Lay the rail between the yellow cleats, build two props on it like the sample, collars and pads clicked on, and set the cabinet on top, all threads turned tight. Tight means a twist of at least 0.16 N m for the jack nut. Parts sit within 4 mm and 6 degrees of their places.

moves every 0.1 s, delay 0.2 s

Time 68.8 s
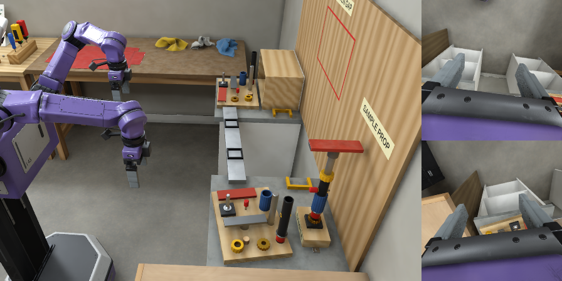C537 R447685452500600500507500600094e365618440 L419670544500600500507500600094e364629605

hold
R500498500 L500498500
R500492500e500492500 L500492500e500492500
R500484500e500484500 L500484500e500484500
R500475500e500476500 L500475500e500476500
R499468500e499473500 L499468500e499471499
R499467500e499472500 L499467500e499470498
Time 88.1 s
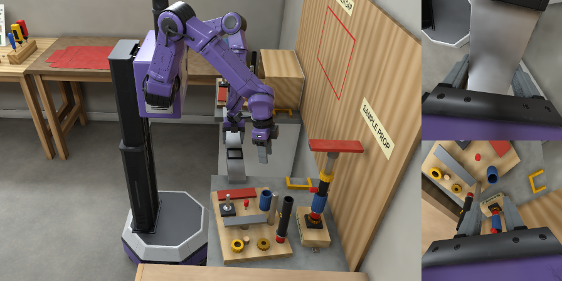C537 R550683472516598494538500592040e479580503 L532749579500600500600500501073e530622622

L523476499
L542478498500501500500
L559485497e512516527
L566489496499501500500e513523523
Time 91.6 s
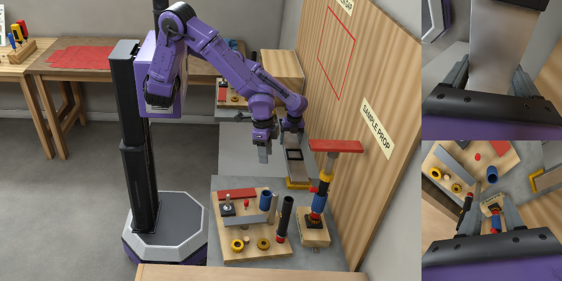C537 R550683472516599494538500592040e479580503 L599746574501600500600499495073e531664616

L500504500
L499504500e490514489
L499504500e488513488
Le490510490
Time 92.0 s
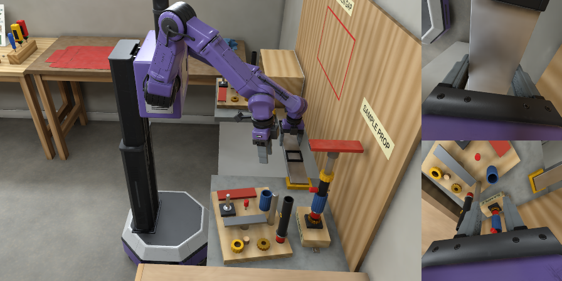C537 R550683472516599494538500592040e479580503 L599749575501600500600499495073e528668612

L500498500e504495505
Le507492508
hold
hold
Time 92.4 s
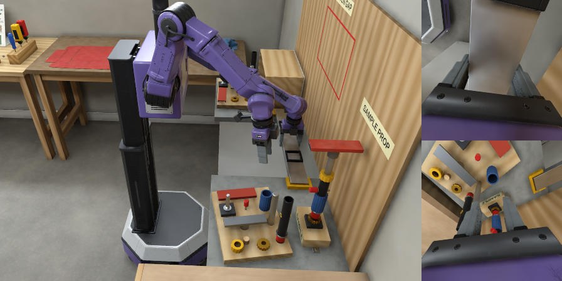C537 R550683472516598494538500592040e478580503 L599749574500600500600500495073e527669612

hold
hold
L501499500500500499521
hold
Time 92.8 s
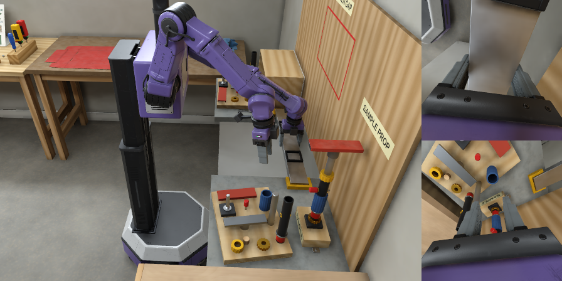C537 R550683472516599494538500592040e478580503 L599749574500600500600500495073e528668612

hold
hold
R500498500 L500498500
R499493500 L500494500
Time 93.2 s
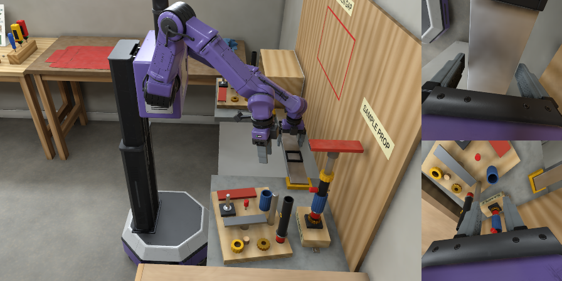C537 R550683472516598494538500592040e478580503 L599749574501600500600499495094e528668613

R495486495496499501500e499495520 L500485500
R488478487491497502500e501493539 L499475501
R480478477485495503500e503494549 L498465503500499500500e516455524
R474485469481494505500 L495459508500497500500
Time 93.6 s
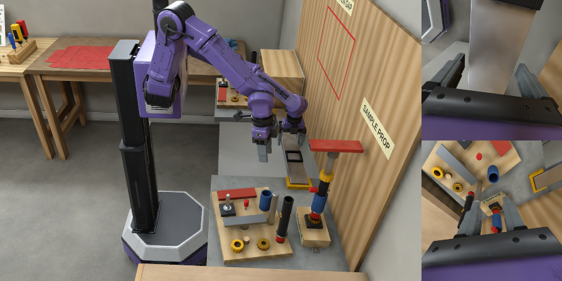C537 R549681471516598492538502593040e478580504 L599746574501600500600499495094e530665615

R468501465480492506497 L488459517500494501500
R465519464481491508500 L478462530500491501500
R464537472486490509500 L469468542500488501500
R465549483494489510500 L462474551499485501500
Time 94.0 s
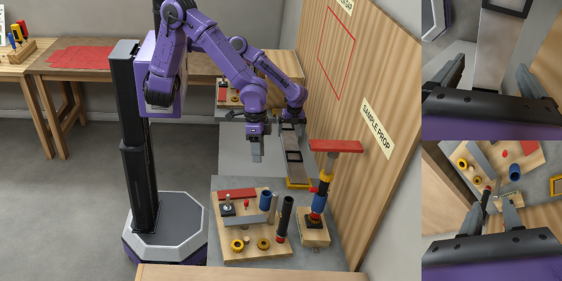C537 R541677461512596474530522593037e479578518 L597734577502600501600498499094e535650624

R468554497504489510496 L459479556499483501500
R471554507512490509500 L458483558499481501500e484450554
R474551514518491507500 L458484558500480501492e480457550
R477547519521492505500 L459486558500480501500
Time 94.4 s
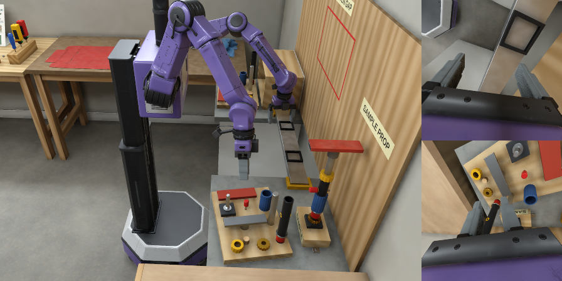C537 R530692456505595470516529594033e485580516 L586725593502600500599498515094e535629641

R480544523520493504500 L460487559500479501493
R482541524517495503500 L461488560500478501500
R486536521512497502500 L462488561500477501494
R491527514 L463488561500477502500e465474540
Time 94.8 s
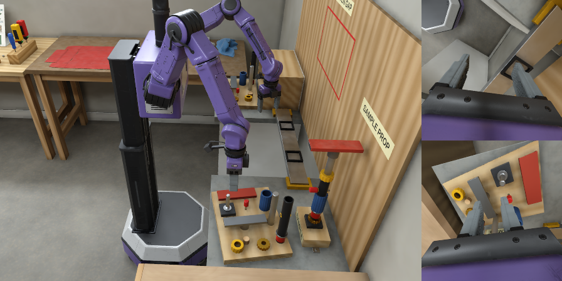C537 R522709463500600494506506600033e484585495 L572720614502600500592498540079e525612660

R496517507503499500500 L464488561500477501493e462477540
L465487562501477501500e459479539
L465487563501476501494
L466487563501476501500
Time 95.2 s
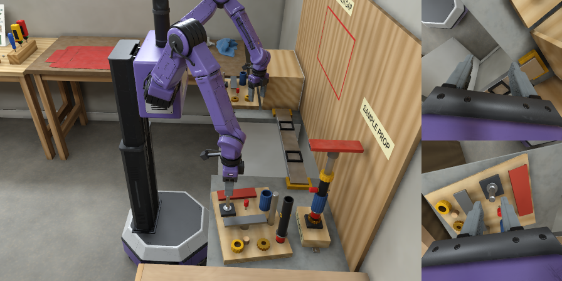C537 R520716466500600500504500600033e486588490 L562717631501600500581499559066e517605670

L467488563500476501493
L468488563500476501500
R500500500 L469488564500477501493e448491526
L469489564500477501500e451488516
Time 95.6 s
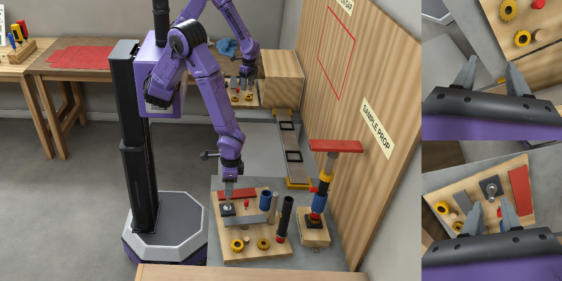C537 R520716466500600500504500600033e486588489 L551713652501600500562500578053e502599682

L469490565501478501492e466474485
L470491566501479501500e482465461
L473491568502479501495e494467454
L475492569502480500500e498478466
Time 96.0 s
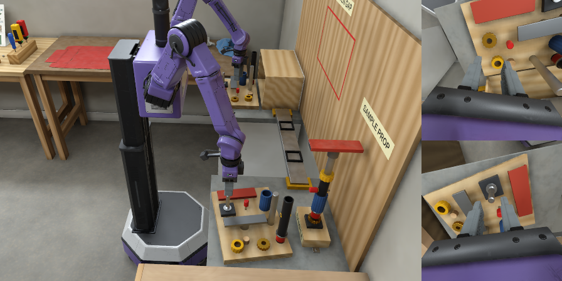C537 R520716467500600500504500600033e486588489 L541709672500600499541501591038e486595688

L475497569501481500500e499490484
L473504569501483500500e503499496
L474512563501485500500e510505504
L477520554501487500500e517510508
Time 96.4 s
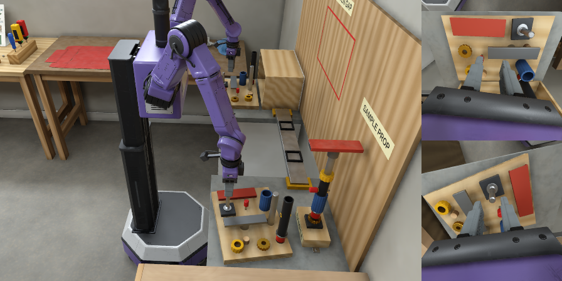C537 R520717466500600500504500600033e486588490 L532708695500600499518501598033e484587677

L483523539501490500500e519512509
L490521523
L495515511
hold
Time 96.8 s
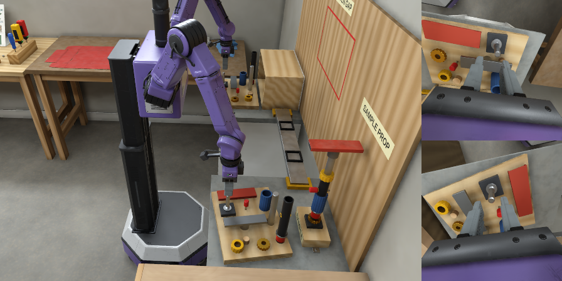C537 R520716466500600500504500600033e486588489 L526715710500600499505501600033e489590680

hold
hold
hold
R500505500 L500504500500499500500
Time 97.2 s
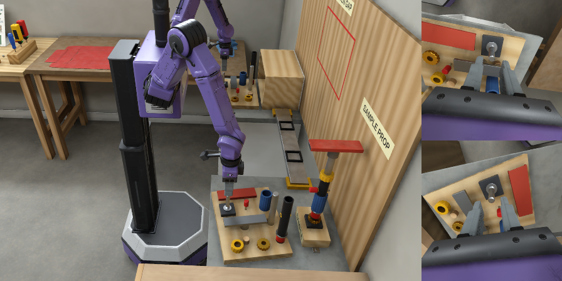C537 R520716466500600500504500600033e486588490 L525716711500600500505500600033e490592681

R500510500 L500510500
R500522500 L499522500500498500500
R501532499 L499532500
R501537499 L499537500
R501535499 L500535500
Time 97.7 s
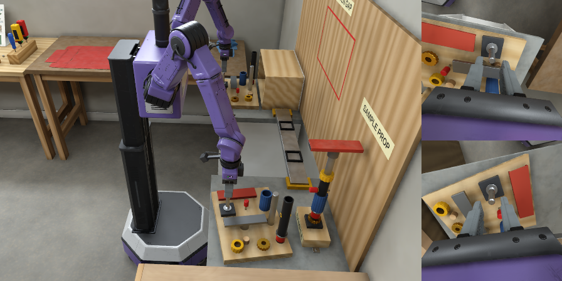C537 R520720466500600500504500600033e490591487 L525720711500600500504500600033e493595683

R500526500 L500527500
R499518500 L499518500
L500509500
hold
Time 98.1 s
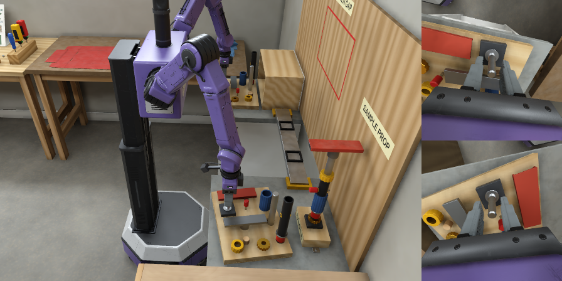C537 R520730466500600500504500600033e495597483 L525730711500600500503500600033e497600687

hold
R500501500500500500467 L500500500500500500468
hold
hold
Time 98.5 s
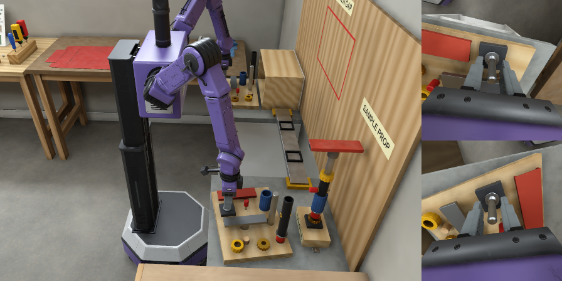C537 R520733466500600500504500600033e497599482 L525733711500600500503500600033e498602688

hold
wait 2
R500495500 L500495500
R500490501 L500489499
R501478502 L500476496
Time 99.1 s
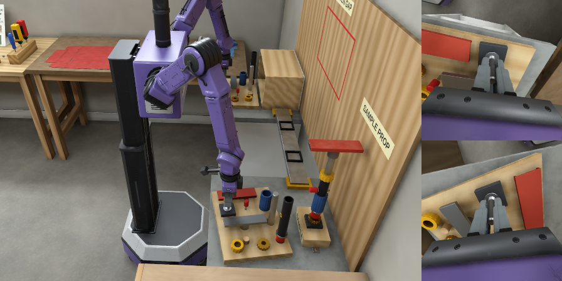C537 R520733466500600500504500600013e497599482 L525733711500600500503500600013e498602688

R503467505 L499465490
R511457514500501500500 L502457476
R518453525 L506456461
R528457535500502500500 L514462448
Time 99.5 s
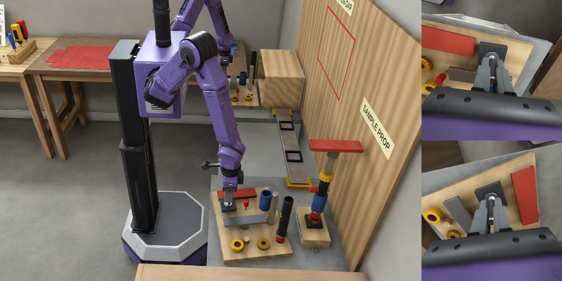C537 R521724468500600500504500600013e492593487 L525723708500600500503500600013e494595682

R535464542500502500500 L521470440
R542473547501503500500 L528479437
R546480549501503500500 L533485436
R548487550501503500500 L536490436
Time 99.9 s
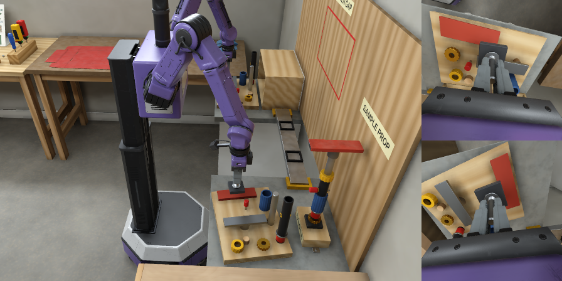C537 R532711480500600499507501600013e490586500 L531712691500600500503500600013e493586667

R549492550500503500500 L539493436499501500500
R550497550500503500500 L541496437
R551500550501504500500 L543498438
R552502550501504499500 L544500438499501500500
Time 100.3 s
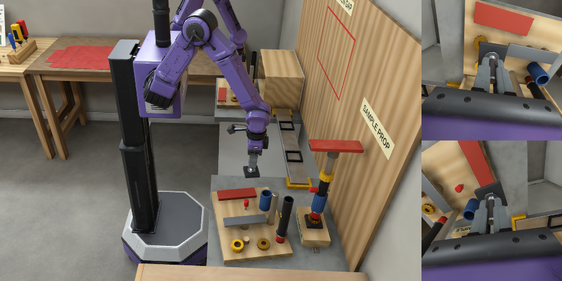C537 R545708493500600499510501600013e495586508 L541710673500600501503499600013e497585657

R552504550501504499500 L545501439499502500500
R552505550 L546502439
R551507550501503499500 L547503440
R551509550500503500500 L549504442499501499500
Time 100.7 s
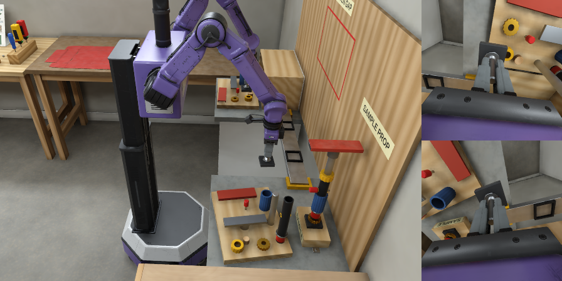C537 R562708509500600499514501599013e504591517 L555709654499600500505500600013e504587646

R550511549500504500500 L550506442
R550513549 L550508443500501499500
R548516549501503499500 L550509444500501500500
R546521549501503499500 L551511445
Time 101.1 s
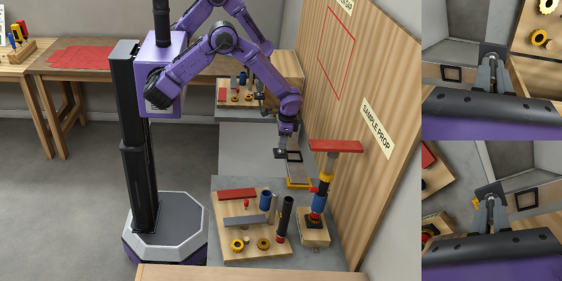C537 R578711524499600499518501598013e513600526 L570711636500600500506500600013e512593636

R542525546e527550512 L551513446499501500500
R534531537500502499500 L550517448
R525533526 L549521452499501499500e529552488
R514529514 L541527460
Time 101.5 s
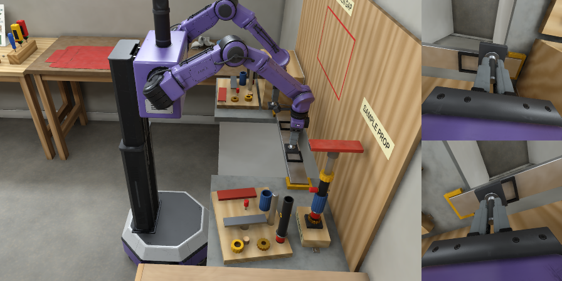C537 R593718540499600500520500598013e522615533 L586715618499600501507499600013e521605627

R506521507 L531531470
R502511502 L518528483
L509521492
L503512498
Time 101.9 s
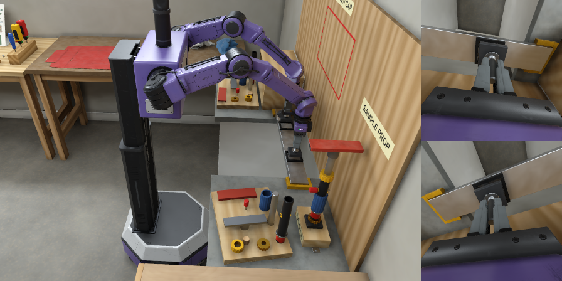C537 R598727545500600500521500598013e527627534 L599725605499600500508500600013e531625622

L501505500
hold
hold
hold
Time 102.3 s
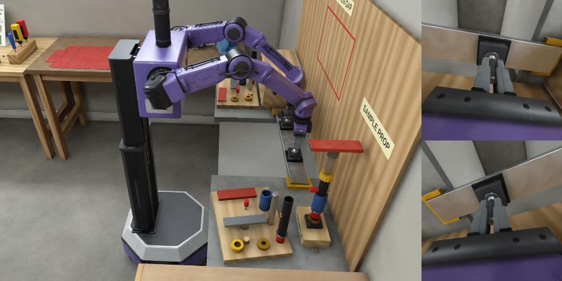C537 R598728545500600500521500598013e527628534 L600728604500600500507500600013e532628622

R499501500 L500501501
R499503500 L500503502
R499505500 L500504502
R500505500 L500505501
R500505500 L500506500
R500506500 L500506500
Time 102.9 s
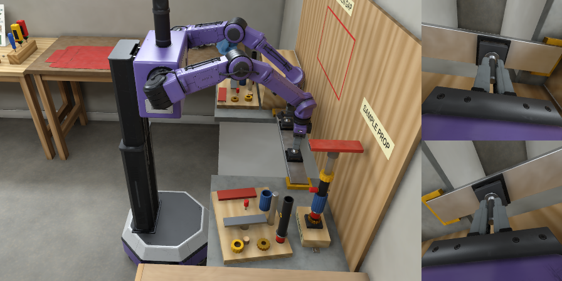C537 R597729545500600500521500598013e528628534 L600729605500600500507500600013e532628622

R499506500 L500506500
R499506500 L500506500
R500506500 L500506500
R500505500 L500506500
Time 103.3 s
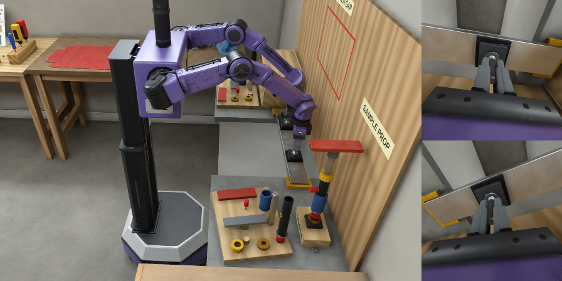C537 R598731545500600500521500598013e528630534 L600731605500600500507500600013e532630622

hold
R500502500
hold
hold
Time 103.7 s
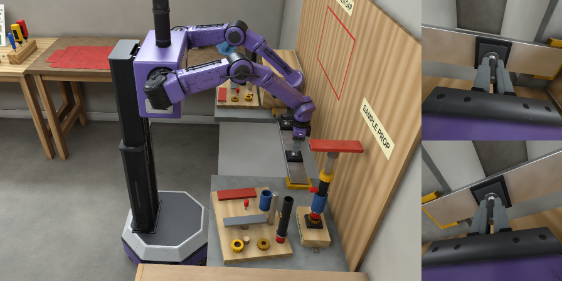C537 R597733545500600500521500598013e528631534 L600732605500600500508500600013e533631622

R500501500500501500513 L500501500500501500513
hold
hold
R500500500500500500500
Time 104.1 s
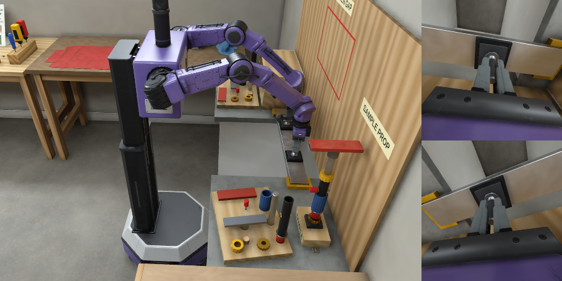C537 R597733545500600500522500598026e528631534 L600733605500600500508500600026e533631622

R499499500
R499495500 L499495500
R500489500 L499489500
R500477500 L500478500500499500500
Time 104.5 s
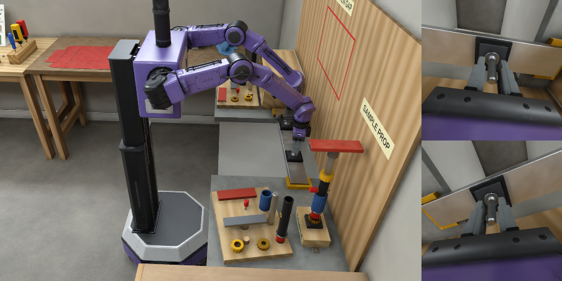C537 R597733545500600500522500598026e528631534 L600733605500600500508500600026e533631622

R499466500 L499467500
R494456498 L494456501500495500500
R488450495 L486451505500491500500e484457505
R474454483 L472454515500486500500e478447511
